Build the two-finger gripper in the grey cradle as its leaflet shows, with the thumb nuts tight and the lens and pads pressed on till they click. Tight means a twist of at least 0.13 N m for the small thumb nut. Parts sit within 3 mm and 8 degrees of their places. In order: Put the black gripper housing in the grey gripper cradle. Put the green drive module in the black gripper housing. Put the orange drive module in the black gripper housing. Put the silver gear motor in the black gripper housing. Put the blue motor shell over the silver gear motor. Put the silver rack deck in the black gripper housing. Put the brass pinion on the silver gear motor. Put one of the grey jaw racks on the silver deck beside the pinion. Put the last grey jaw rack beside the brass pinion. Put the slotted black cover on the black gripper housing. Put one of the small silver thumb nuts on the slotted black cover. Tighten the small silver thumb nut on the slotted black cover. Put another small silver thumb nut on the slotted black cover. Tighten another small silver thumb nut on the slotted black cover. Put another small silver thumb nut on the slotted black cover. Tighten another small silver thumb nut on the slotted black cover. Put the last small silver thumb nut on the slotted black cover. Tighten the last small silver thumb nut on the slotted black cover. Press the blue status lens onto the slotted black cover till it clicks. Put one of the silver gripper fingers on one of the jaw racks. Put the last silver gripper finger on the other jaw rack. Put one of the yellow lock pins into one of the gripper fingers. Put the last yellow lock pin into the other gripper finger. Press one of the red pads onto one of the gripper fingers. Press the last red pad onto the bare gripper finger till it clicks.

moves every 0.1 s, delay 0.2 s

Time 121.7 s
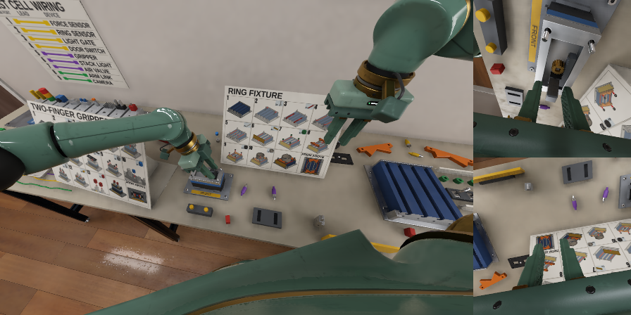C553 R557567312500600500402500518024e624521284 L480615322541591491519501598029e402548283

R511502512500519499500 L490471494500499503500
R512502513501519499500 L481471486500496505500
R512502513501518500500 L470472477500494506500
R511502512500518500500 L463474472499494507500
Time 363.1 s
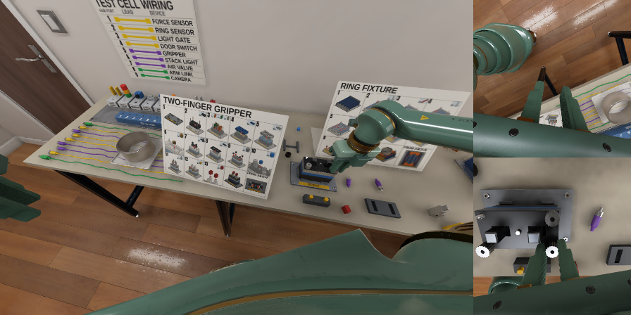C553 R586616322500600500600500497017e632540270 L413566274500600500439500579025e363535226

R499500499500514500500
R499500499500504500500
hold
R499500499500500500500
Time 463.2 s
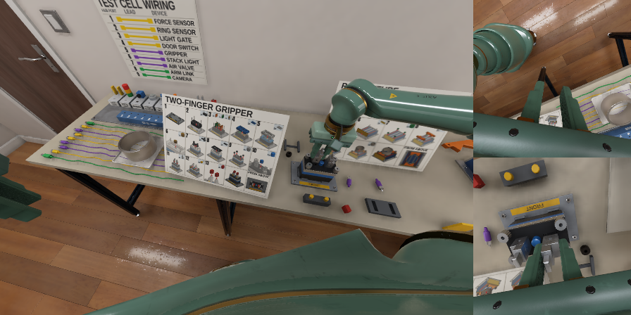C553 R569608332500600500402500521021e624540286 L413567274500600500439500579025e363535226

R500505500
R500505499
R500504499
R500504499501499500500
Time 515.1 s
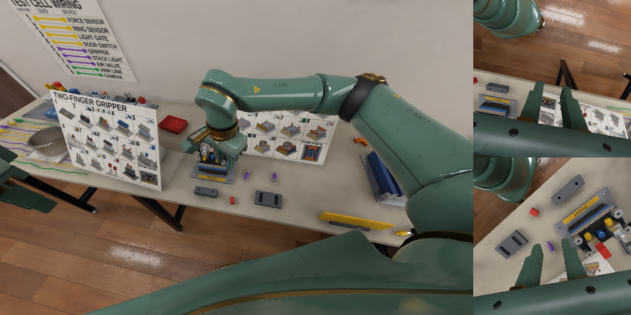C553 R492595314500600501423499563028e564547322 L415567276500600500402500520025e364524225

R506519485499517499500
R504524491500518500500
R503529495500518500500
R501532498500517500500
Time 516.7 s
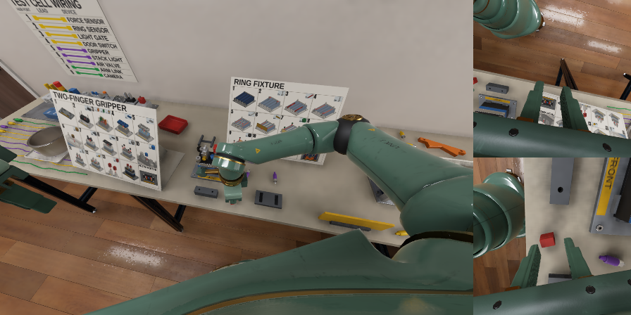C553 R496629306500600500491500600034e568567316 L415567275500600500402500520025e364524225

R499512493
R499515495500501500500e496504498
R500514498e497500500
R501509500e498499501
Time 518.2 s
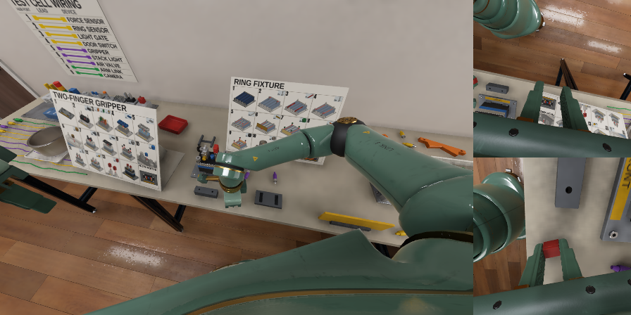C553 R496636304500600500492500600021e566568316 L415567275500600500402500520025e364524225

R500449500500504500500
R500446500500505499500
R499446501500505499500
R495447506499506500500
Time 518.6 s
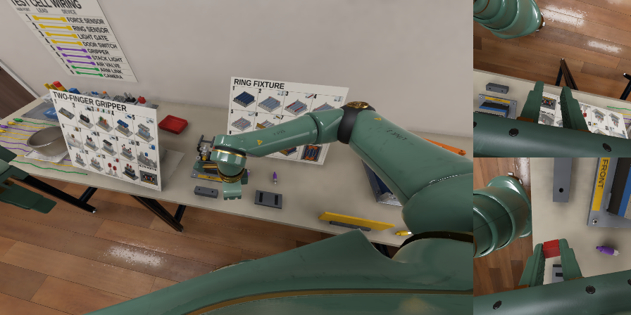C553 R496618304499600500494500600021e567559319 L415567275500600500402500520025e364524225

R490453514499507500500e491475504
R481469528500507499500e483482503
R473486539500506499500
R469495545500506500500
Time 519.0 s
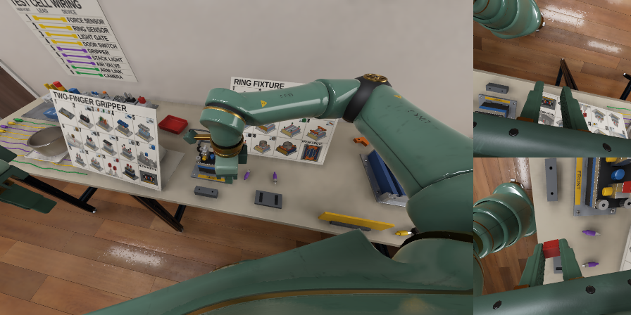C553 R494596307500600500504500600021e565546322 L415567275500600500402500520025e364524225

R469499546501506501500
R470500545502506501500
R472502542502506500500
R480510530502505500500
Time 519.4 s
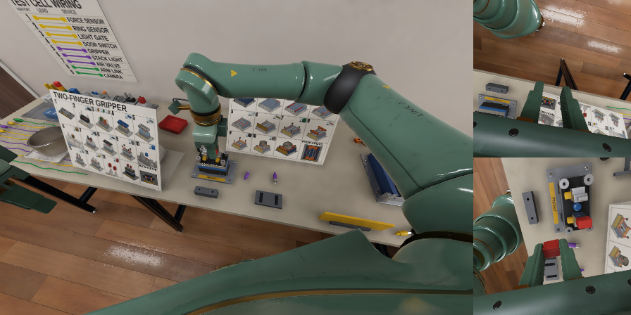C553 R481592325501600498513502599021e554541323 L415567275500600500402500520025e364524225

R489517518502503501500
R496513508501502501500
hold
hold
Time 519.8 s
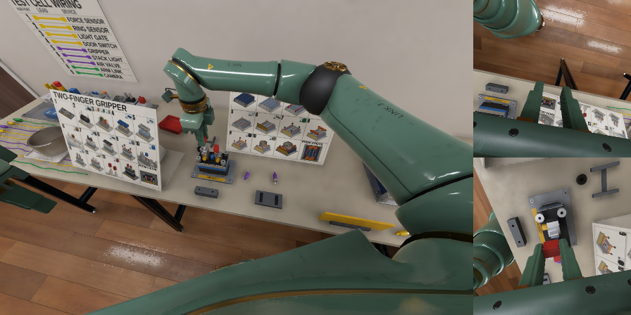C553 R472596339501600500520500598021e543542321 L415567275500600500402500520025e364524225

hold
R500501500
R500503500
R500505500500499500500
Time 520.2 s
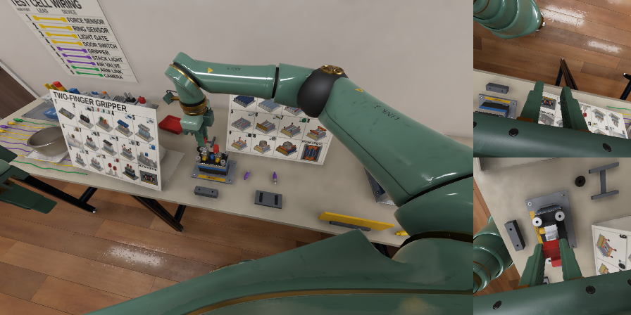C553 R472597339500600500521500598021e543543321 L415567275500600500402500520025e364524225

R501505499
R501505499500499500500
R501504500
R501504500
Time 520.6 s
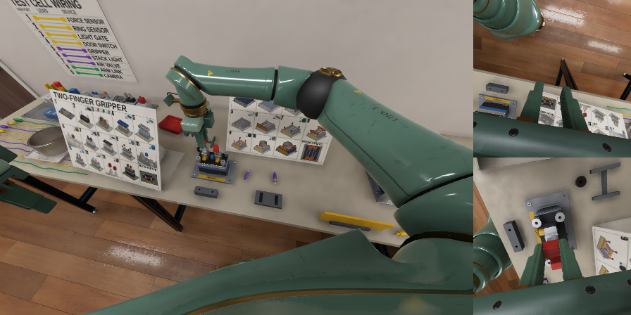C553 R472599339500600500520500598021e542544321 L415567275500600500402500520025e364524225

R501503499
R500503499
R500504500
R500505500
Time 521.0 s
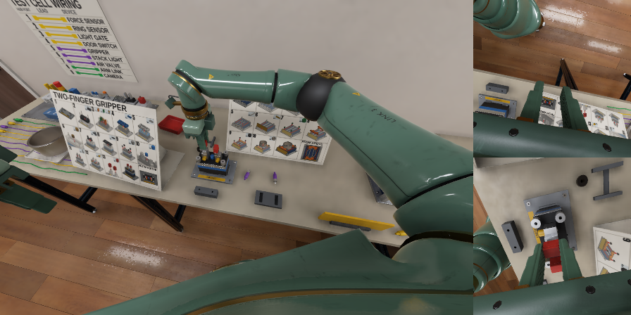C553 R472601339500600500520500598021e543545321 L415567275500600500402500520025e364524225

R500505499
R500505499
R500505499
R501505500
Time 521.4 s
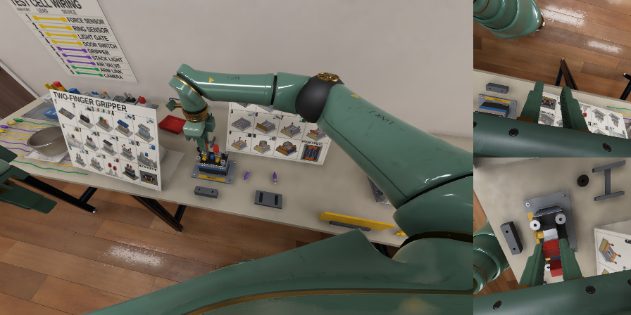C553 R472603339500600500520500598021e542546321 L415567275500600500402500520025e364524225

R501505500
R500505500
hold
R500500500
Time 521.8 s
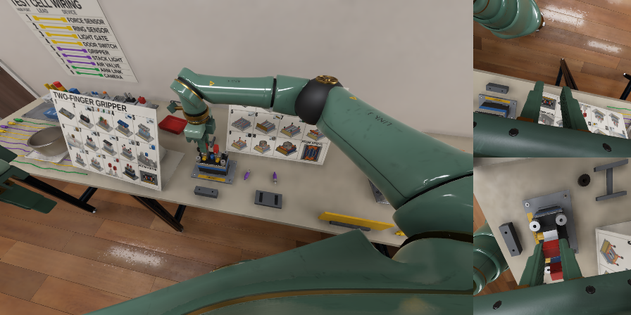C553 R472605339500600500520500598021e542547321 L415567276500600500402500520025e364524225

hold
hold
hold
hold
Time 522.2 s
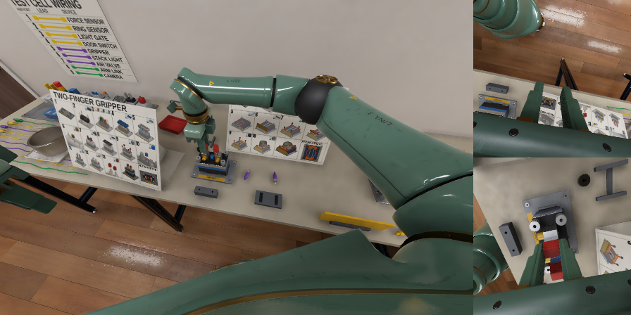C553 R472605339500600500520500598021e542547321 L415567275500600500402500520025e364524225

hold
R501500499
hold
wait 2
R500500499500500500514
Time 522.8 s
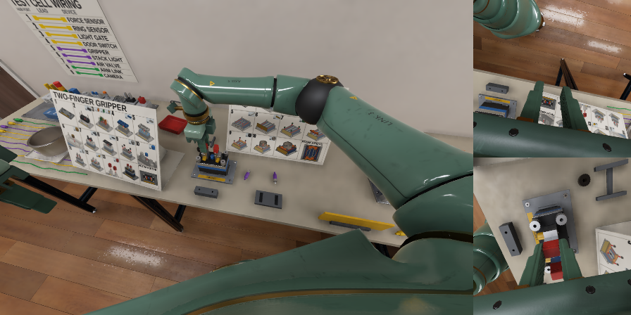C553 R472605339500600500520500598021e543547321 L415567275500600500402500520025e364524225

R500500499500500500510
hold
hold
R501491500
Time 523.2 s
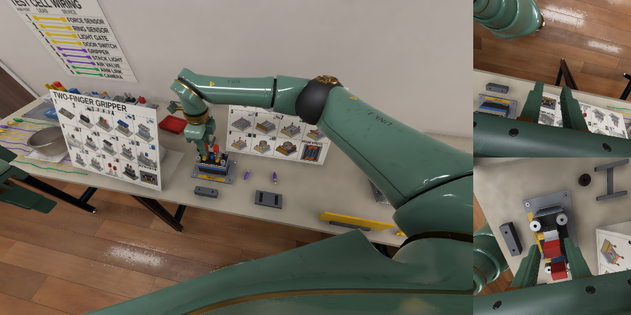C553 R472605339500600500520500598031e543547321 L415567275500600500402500520025e364524225

R500477500
R497470501500500500515
R493472501
R490475501500500500517
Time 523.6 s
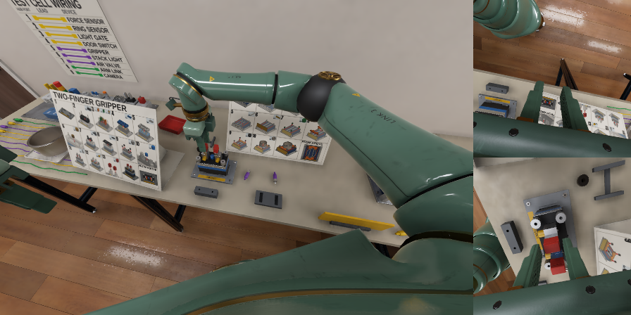C553 R472600339500600500520500598031e543544321 L415567275500600500402500520025e364524225

R489477502
R492483502
R496492500
hold
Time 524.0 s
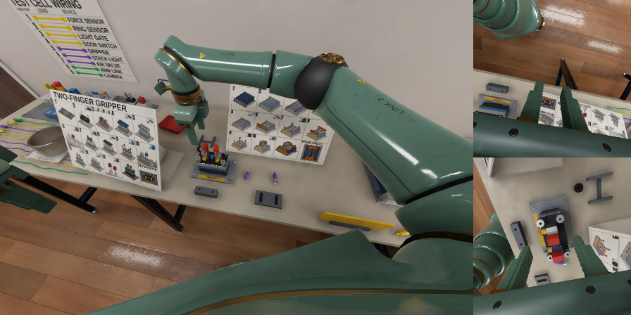C553 R469589340500600500519500598060e539537321 L415567275500600500402500520025e364524225

hold
hold
hold
hold
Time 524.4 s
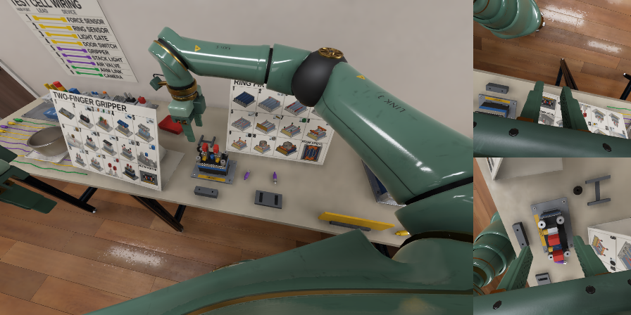C553 R467587340500600500519500598060e537535320 L415567275500600500402500520025e364524225

hold
hold
hold
hold
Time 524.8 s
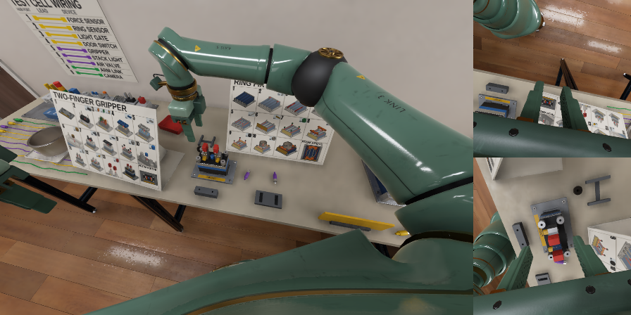C553 R467587340500600500519500598060e537535320 L415567275500600500402500520025e364524225

hold
hold
hold
hold
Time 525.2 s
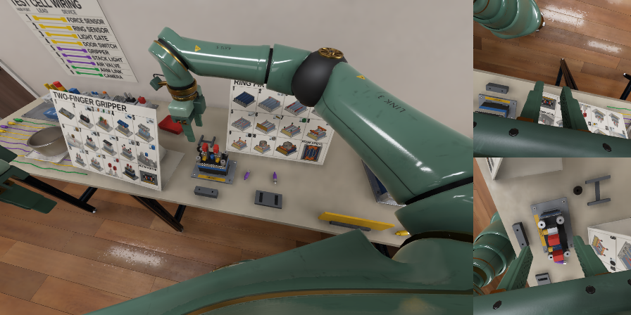C553 R467587340500600500519500598060e537535320 L415567275500600500402500520025e364524225

done
